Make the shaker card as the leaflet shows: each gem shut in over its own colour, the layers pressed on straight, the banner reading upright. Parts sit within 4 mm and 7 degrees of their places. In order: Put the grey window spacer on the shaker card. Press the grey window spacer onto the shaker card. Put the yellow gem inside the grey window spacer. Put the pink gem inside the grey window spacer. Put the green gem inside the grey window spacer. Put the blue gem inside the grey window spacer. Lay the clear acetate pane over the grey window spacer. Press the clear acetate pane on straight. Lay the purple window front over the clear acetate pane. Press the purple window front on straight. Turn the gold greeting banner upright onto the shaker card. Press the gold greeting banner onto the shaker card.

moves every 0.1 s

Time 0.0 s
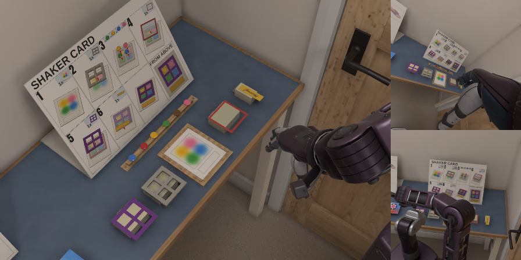C555 R538682361500600500453500588081t513490603i518589604m503590605r489590602l476588586e610625369

hold
R500497500
R499491500e500491500
R499482500e500482500
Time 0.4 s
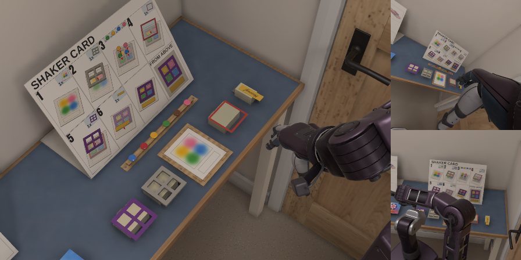C555 R538680361500600500453500588081t513490603i518589604m503590605r489590602l476588586e610624369

R499476499e500477500
R500474499e501478500
R500476500e501478500
R499481500e499478500
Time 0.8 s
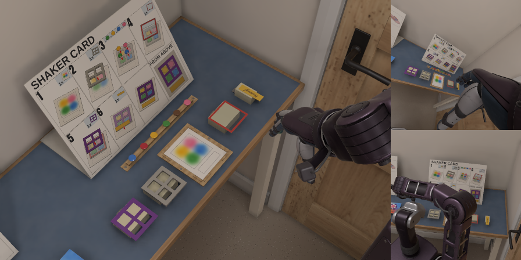C555 R538669361500600500453500588081t513490603i518589604m503590605r489590602l476588586e610614369

R499489500e498482500
hold
hold
hold
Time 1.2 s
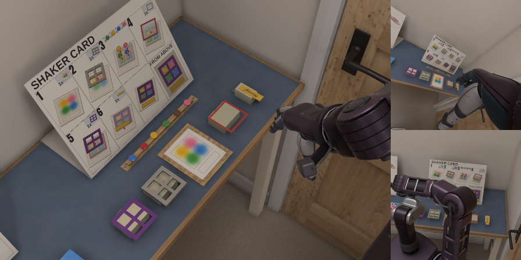C555 R538668361500600500453500588081t513490603i518589604m503590605r489590602l476588586e610610369

hold
hold
B503502502
B511508506
B522516513
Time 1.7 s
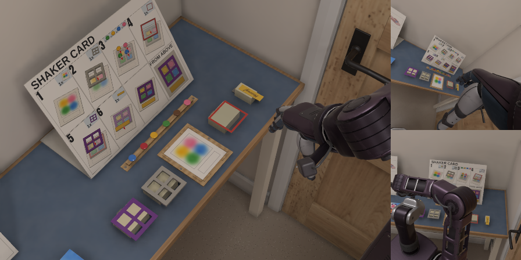C555 R537667361499600500453500588081t513490603i518589604m503590605r489590602l476588586e608610370

B533524519
B542531524
R495501502 B548536528
B551538530
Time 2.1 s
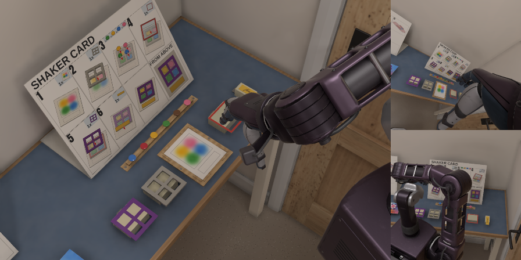C555 R515668366500600500447500585081t513490603i518589604m503590605r489590602l476588586e586610379

B550537530
B546534527
B539529523
B531523518
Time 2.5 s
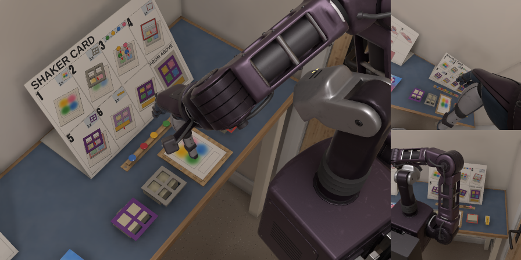C555 R489668369500600500441500580081t513490603i518589604m503590605r489590602l476588586e560610387

B520514512
B509506505
hold
hold
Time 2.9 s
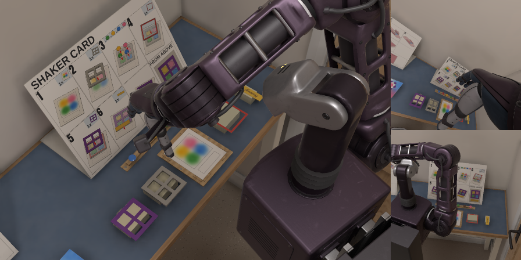C555 R482668369500600500439500579081t513490603i518589604m503590605r489590602l476588586e552610389

hold
hold
hold
Rm500499500
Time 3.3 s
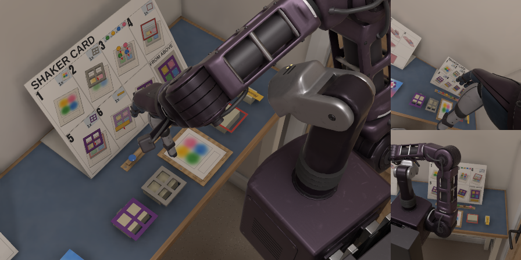C555 R483668369500600500439500579081t513490603i518589604m503590605r489590602l476588586e552610389

Ri498500500m500484499r500491501l500498501
Ri496500500m500463488r500464495l502480506
Ri496500500m501453468r502447473l505455497
Ri497500500m502465463r502458456l506449473
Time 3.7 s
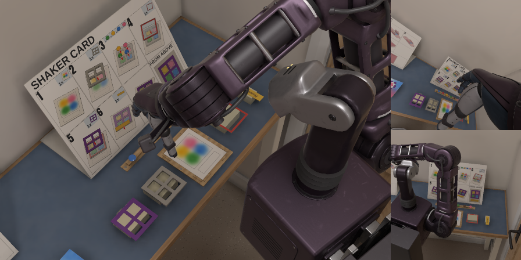C555 R483668369500600500439500579068t513490603i514589604m504551592r489552595l478564591e552610389

Rm501485474l503469461
Rl502491469
Rm500499495l500500489
Rm500500496r500500496l501500496
